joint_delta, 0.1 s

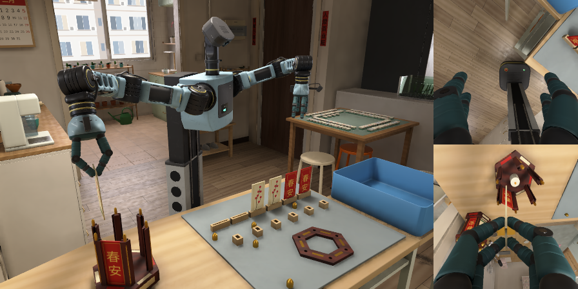R joints 67 131 -68 58 -68 82 62, 71 -803 323, 29 -24 -92, 66 75 1, 0, tips 19 -6 130, 19 7 131, -19 8 130, -19 -6 131. L joints 108 41 -90 106 -73 97 -24, 430 129 291, 0 0 -100, 0 -100 0, 112, tips 19 66 131, 19 -66 131, -19 -66 131, -19 66 131. Torso joints 755. Base. Camera 606 -1351 620, -35 88 -32, 93 37 -1

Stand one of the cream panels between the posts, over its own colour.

R509498478501493478506500t500512494i500480490m500483491r500518490 L500501500501500500499500 B500500500
